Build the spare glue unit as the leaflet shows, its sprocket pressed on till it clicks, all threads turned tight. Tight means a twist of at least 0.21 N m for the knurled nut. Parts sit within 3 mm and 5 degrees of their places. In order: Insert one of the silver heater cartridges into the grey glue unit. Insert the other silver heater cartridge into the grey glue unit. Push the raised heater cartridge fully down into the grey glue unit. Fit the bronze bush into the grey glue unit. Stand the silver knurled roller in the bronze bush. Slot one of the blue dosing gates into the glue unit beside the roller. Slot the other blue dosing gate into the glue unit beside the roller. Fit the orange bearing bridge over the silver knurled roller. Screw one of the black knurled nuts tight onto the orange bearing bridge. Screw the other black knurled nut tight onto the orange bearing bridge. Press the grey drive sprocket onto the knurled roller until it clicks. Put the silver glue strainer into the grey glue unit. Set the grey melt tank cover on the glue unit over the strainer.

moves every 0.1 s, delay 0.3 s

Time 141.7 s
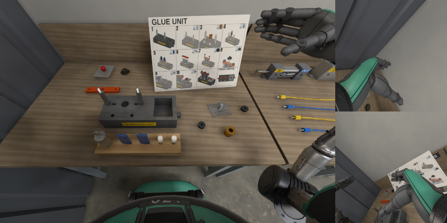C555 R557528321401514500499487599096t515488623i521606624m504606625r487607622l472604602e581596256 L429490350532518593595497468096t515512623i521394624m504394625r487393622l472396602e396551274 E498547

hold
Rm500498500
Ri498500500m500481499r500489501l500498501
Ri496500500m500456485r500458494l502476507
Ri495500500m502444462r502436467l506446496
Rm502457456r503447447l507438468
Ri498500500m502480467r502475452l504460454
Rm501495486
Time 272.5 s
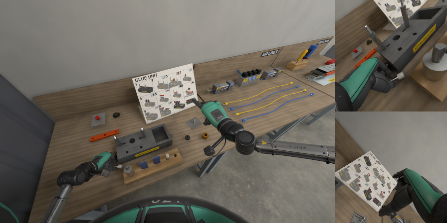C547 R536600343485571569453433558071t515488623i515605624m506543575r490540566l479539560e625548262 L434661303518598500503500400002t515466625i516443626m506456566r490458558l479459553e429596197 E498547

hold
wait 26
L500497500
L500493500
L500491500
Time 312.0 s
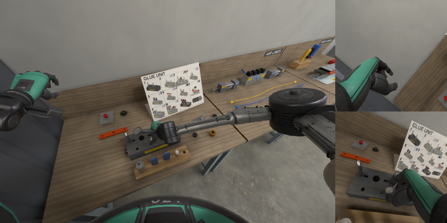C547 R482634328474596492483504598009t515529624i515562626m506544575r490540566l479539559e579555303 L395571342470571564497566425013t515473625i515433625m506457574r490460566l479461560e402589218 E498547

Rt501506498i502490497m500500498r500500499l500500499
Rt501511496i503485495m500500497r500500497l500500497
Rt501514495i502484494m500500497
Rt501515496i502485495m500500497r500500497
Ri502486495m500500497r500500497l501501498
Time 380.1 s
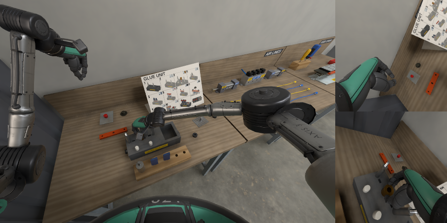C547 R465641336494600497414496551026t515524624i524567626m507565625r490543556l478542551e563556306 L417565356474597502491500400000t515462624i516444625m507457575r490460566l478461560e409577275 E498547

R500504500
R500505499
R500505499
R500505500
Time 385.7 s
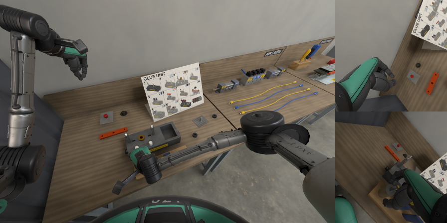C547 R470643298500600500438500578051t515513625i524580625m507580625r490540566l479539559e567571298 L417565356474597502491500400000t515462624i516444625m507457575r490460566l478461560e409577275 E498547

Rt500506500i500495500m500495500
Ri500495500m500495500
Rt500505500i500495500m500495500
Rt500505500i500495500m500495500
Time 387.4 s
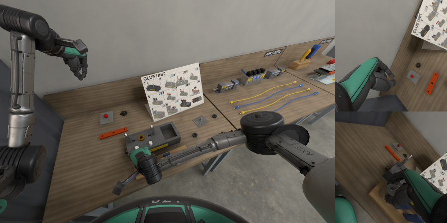C547 R470643298500600500438500578026t515526624i525567625m506566625r490540563l479539556e567571298 L417565356474597502491500400000t515462624i516444625m507457575r490460566l478461560e409577275 E498547

hold
R500498500r500501497l500501498
R500492500
R500485500
R499479500r499501498l500501498
R500476500
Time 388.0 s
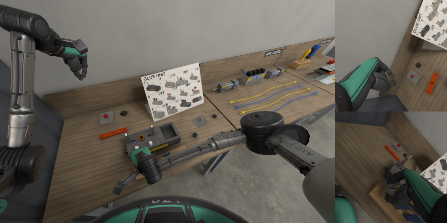C547 R470643298500600500438500578026t515525625i525567625m506566625r490540559l479540554e567571298 L417565356474597502491500400000t515462624i516444625m507457575r490460566l478461560e409577275 E498547

R500470502500501500500e501487507
R499465506500502500500r500502499e500483509
R497460517500503500500e499481509
R496458528500505500500e498479509
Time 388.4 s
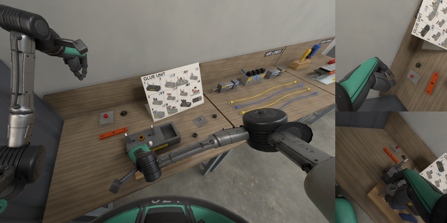C547 R471634298500600500438500578026t515525625i525567625m506566625r490542556l478541551e568567301 L417565356474597502491500400000t515462624i516444625m507457575r490460566l478461560e409577275 E498547

R495464537500508499500e496481508
R495473542500509499500e493484507
R494487547500509500500e491492504
R494500550500510500500e488498502
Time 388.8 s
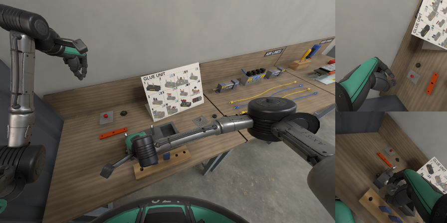C547 R469620305500600500442499581026t515525625i525567625m506566625r490543556l478541551e568561304 L417565356474597502491500400000t515462624i516444625m507457575r490460566l478461560e409577275 E498547

R495509543500509500500e486502501
R496513533501507500500e488504500
R498515520501504500500e491505499
R499513510501502500500
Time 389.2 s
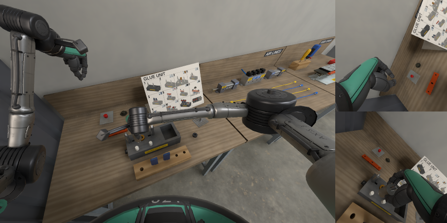C547 R466614325501600500454501589026t515525625i525567625m506566625r490543556l478541551e563557305 L417565356474597502491500400000t515462624i516444625m507457575r490460566l478461560e409577275 E498547

R500513504
R500512500
R500507499
hold
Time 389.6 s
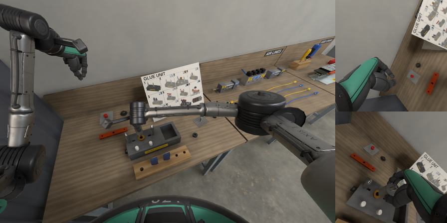C548 R465621335501600500460501592026t515525625i525567625m506566625r490543556l478541551e559559305 L417565356474597502491500400000t515462624i516444625m507457575r490460566l478461560e410577275 E498547

hold
hold
hold
hold
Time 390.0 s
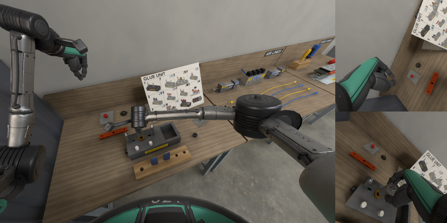C548 R465625335501600500460500592026t515525625i525567625m506566625r490543556l478541551e559561304 L417565356474597502491500400000t515462624i516444625m507457575r490460566l478461560e410577275 E498547

hold
Rt504526492i497487496m500489496
hold
R501499499500500501500
R502500499500500502500
hold
R501500499500500501500
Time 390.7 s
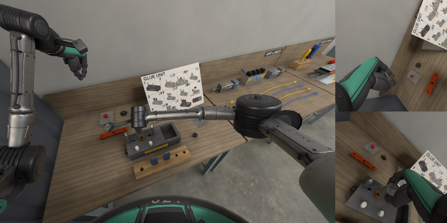C548 R465625335501600500460500592026t516525625i524568625m507566625r490543556l478541551e559561304 L417565356474597502491500400000t515462624i516444625m507457575r490460566l478461560e410577275 E498547

R500501499
R500502499
R500502499
R501502499
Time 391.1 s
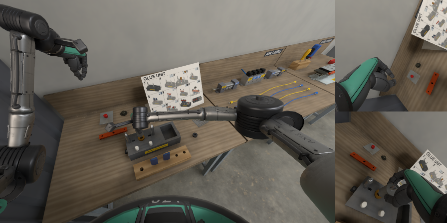C548 R465625335499600500460500592026t516526625i524568625m507566625r490543556l478541551e560561304 L417565356474597502491500400000t515462624i516444625m507457575r490460566l478461560e409577275 E498547

R501502500
R501503500
R500504500
R500504500
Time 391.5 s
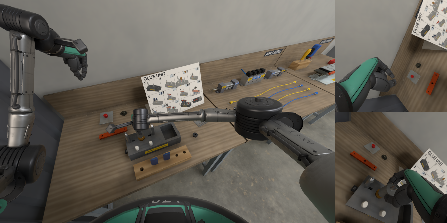C548 R465627335499600500460500592026t516526625i524568625m507566625r490543556l478541551e560562303 L417565356474597502491500400000t515462624i516444625m507457575r490460566l478461560e410577275 E498547

R500504499
R500504499t502525492
R500504499
R500503500
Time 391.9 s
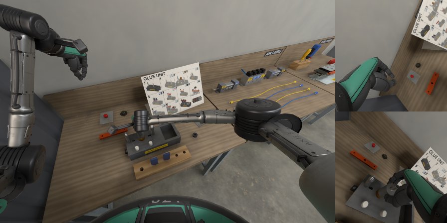C548 R465629335499600500460500592026t516526625i524568625m507566625r490543556l478541551e560563303 L417565356474597502491500400000t515462624i516444625m507457575r490460566l478461560e409577275 E498547

R500503500
R500503500
R500501499
R500499499
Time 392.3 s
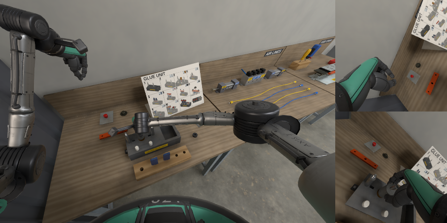C548 R465632335499600500460500592026t516525625i524568625m507566625r490543556l478541551e559564302 L417565356474597502491500400000t515462624i516444625m507457575r490460566l478461560e409577275 E498547

hold
hold
R501500500t500513497i499493498m500495498
Rt500501500i500499500m500499500
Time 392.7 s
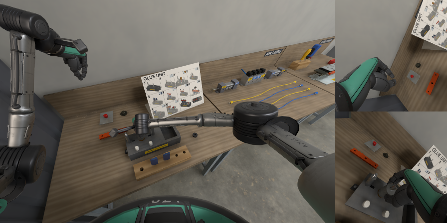C548 R465633335499600500460500592026t516526625i524568625m507566625r490543556l478541551e559565302 L417565356474597502491500400000t515462624i516444625m507457575r490460566l478461560e410577275 E498547

R501499499t500499500i500501500m500501500
Rt500498500i500501500m500501500
Rt500498500i500502500m500502500
R500500500t500498500i500502500m500503500
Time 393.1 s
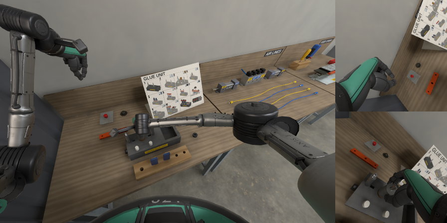C547 R465633335499600500460499592029t516524625i524569626m507567626r490543556l478541551e559565302 L417565356474597502491500400000t515462624i516444625m507457575r490460566l478461560e409577275 E498547

Rt500493500i499508500m500509500r500498504l500500502
Rt499493500i499508500m500509500l500499503
Ri499505500r500498507l501498506
Rr500500504
Rr500500503l500500503
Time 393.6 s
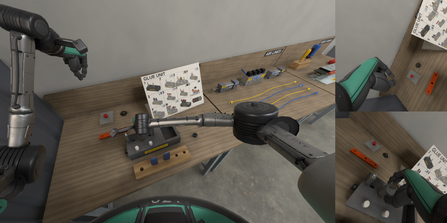C547 R465633335499600500460499592036t516521625i524573626m507571626r490543556l478541551e559565302 L417565356474597502491500400000t515462624i516444625m507457575r490460566l478461560e409577275 E498547

Rr500500502l500500502
R500494499r500500502l500500502e500494503
R500483499r500500502
R500471500r500500502
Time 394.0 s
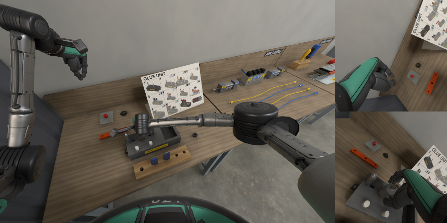C547 R465633335499600500460500592047t515516625i523578626m507578626r490541563l479539557e559565302 L417565356474597502491500400000t515462624i516444625m507457575r490460566l478461560e409577275 E498547

R500460500l500500501
R504460495503500503500t500507500i500494500m500494500r500499501
R510470486507500506500t500512500i500488500m500488500e524491501
R516481478510500509500t500505499i500497499m500497499
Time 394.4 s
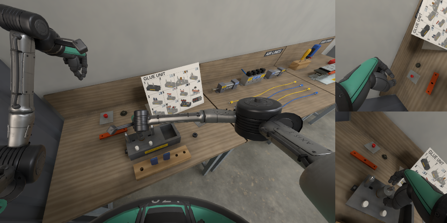C547 R465626335499600500460499592048t515515625i523578626m507578626r490541565l478539559e560562304 L417565356474597502491500400000t515462624i516444625m507457575r490460566l478461560e409577275 E498547

R519487474512500510500t501513497i500493498m500494498r500500498l501500498
R522492468511500509500t500503500i500497500m500496500r500500501l501500500
R525498463507500505500t500506499i500496500m500496500r500501500e529507488
R525510463501500500500t501510497i499494499m499494498r500501498l500500499e522506490
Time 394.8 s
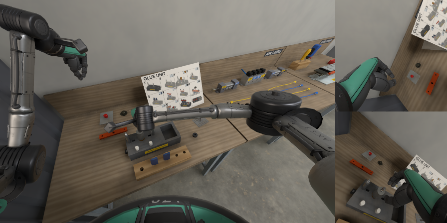C548 R469613330490599509461487591030t515524625i523569626m507570626r490540566l478539559e569558304 L417565356475597502491500400000t515462624i516444625m507457575r490460566l478461560e410577275 E498547

R521525468496499495500t500499500i501500500m499500500r500500501l500500501e512508492
R517535474492500492500t500505499i500497499m500497499r500500499l500500499e504511494
R513537480491500491500t499493502i501502501m500501502r500499502l500500501e499510495
R510533485492500492500t500503500i500498500m500498500r500500499e497509497
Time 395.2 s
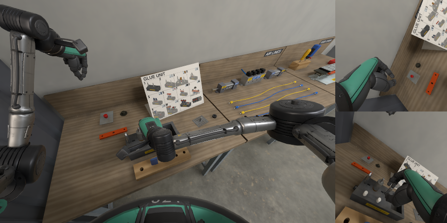C547 R480614315483597519462476589016t516534622i523564624m506565624r490541564l479539558e582563299 L417565356474597502491500400000t515462624i516444625m507457575r490460566l478461560e409577275 E498547

R508525488494500494500t499495501i500502501m500501501r500500501e497506498
R505515492497500496500
R502506497499500498500
hold
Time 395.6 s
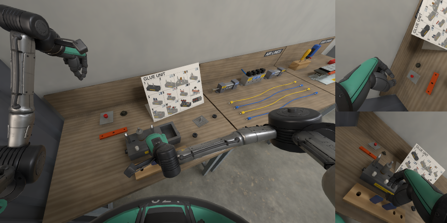C547 R486627307494599509460489591019t515531623i524565625m506565625r490540566l479539559e582566297 L417565356474597502491500400000t515462624i516444625m507457575r490460566l478461560e409577275 E498547

Rm500501500
hold
hold
R500499500
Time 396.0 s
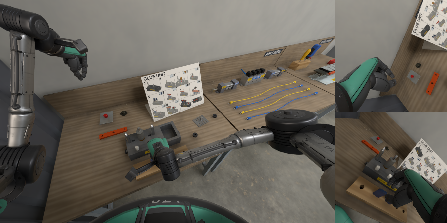C547 R487631305497600506460494591023t515528624i524566625m506566625r490540566l479539559e581567297 L417565356474597502491500400000t515462624i516444625m507457575r490460566l478461560e409577275 E498547

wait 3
R499506500
R498513500500501500500
R498516499
R498515500
R499513500
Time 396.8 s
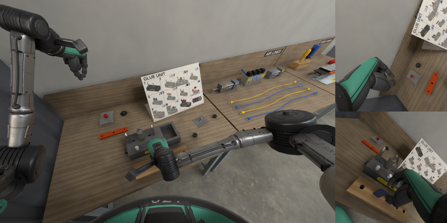C547 R487633305497600506460494591023t515528624i524566625m506566625r490540566l479539559e581567297 L417565356474597502491500400000t515462624i516444625m507457575r490460566l478461560e409577275 E498547

R500511499
hold
R500502500
hold
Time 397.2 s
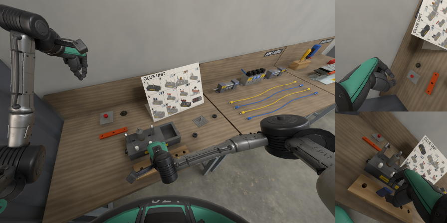C547 R486639305498600506461494592023t515528624i524566625m506566625r490540566l479539559e580571296 L417565356474597502491500400000t515462624i516444625m507457575r490460566l478461560e409577275 E498547

Rt500504500i500495500m500495500
hold
Ri500495500
Rt500503500i500495500m500495500
Rt500503500i500495500m500495500
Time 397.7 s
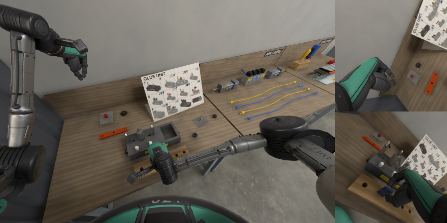C547 R486640305497600506461494592022t515528624i524565625m506565625r490540566l479539559e579571295 L417565356474597502491500400000t515462624i516444625m507457575r490460566l478461560e409577275 E498547

Ri500495500m500495500
Rt500503500i500494500m500495500
Rt500503500i500494500m500495500
Rt500501501m500495500
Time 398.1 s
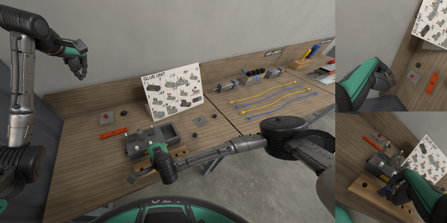C547 R486640305497600506461494592011t515533624i524558626m506559625r490540566l479539559e579571295 L417565356474597502491500400000t515462624i516444625m507457575r490460566l478461560e409577275 E498547

Rt500503499i499498499m500499499
Rt501509497i499497498m500498498r500500498l500500499
Rt502515494i498495497m500496497r500500497l501500497
Rt502515495i499493497m500494497
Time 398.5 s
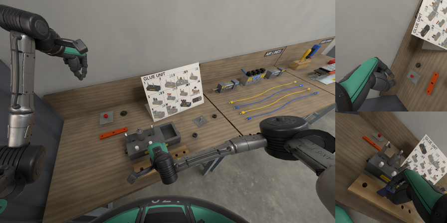C547 R486640305497600506461494592005t515533625i524553626m506554626r490540566l479539559e579571295 L417565356474597502491500400000t515462624i516444625m507457575r490460566l478461560e409577275 E498547

Ri498492497m499493497r500500497
Rt501513496r500500497l500500498
Rl500500498
Rr500500497l500500498
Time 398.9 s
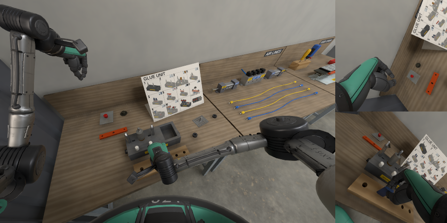C547 R486640305497600506461494592003t515536624i524554625m507554625r490540563l479539557e579571295 L417565356474597502491500400000t515462624i516444625m507457575r490460566l478461560e409577275 E498547

R500495500r500500497l500501498
R500488500
R500481500m500494497r500501497l500501498e501491505
R500478500e501489506
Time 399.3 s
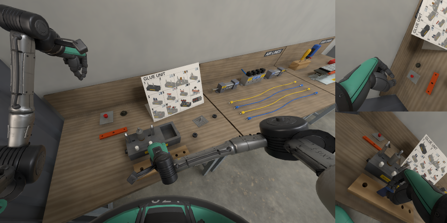C547 R486640305497600506461494592003t515535624i523553625m506554625r490540560l479540554e580571295 L417565356474597502491500400000t515462624i516444625m507457575r490460566l478461560e409577275 E498547

R499471501e502488506
R499462504r499501499l500501499e502485507
R498454507e502481509
R497449510e500478510
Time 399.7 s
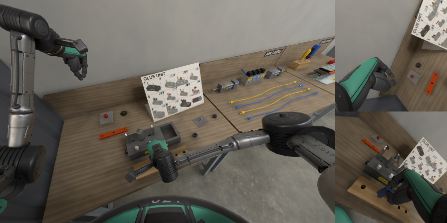C547 R486634305497600506461493592003t515535624i523553625m506554625r491541557l479541552e580568297 L417565356474597502491500400000t515462624i516444625m507457575r490460566l478461560e409577275 E498547

R495452517499500500500r500502499l500500499e498478510
R493462526e496481508
R490480533e494488506
R489500539e492495504
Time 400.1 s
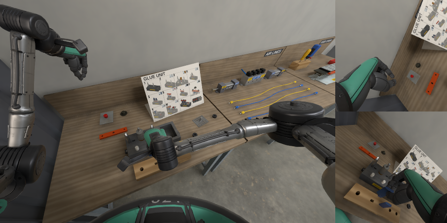C547 R485615308497600506460493592003t515535624i523553625m506554625r490542556l478542551e581561300 L417565356474597502491500400000t515462624i516444625m507457575r490460566l478461560e409577275 E498547

R490519536499500500500e491504502
R492531527e491511499
R494535519e491513498
R495531515
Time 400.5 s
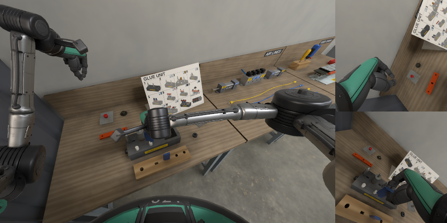C547 R481607323498600505460495592003t515535624i523553625m506554625r490543556l478542551e577556303 L417565356474597502491500400000t515462624i516444625m507457575r490460566l478461560e409577275 E498547

R496525513
R496520512
R497513509
R498505504
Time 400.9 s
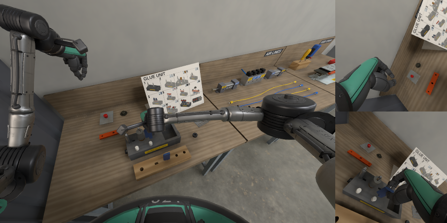C547 R478620332498600504460496592003t515535624i523553625m506554625r490543556l478542551e573561302 L417565356474597502491500400000t515462624i516444625m507457575r490460566l478461560e409577275 E498547

hold
hold
hold
hold
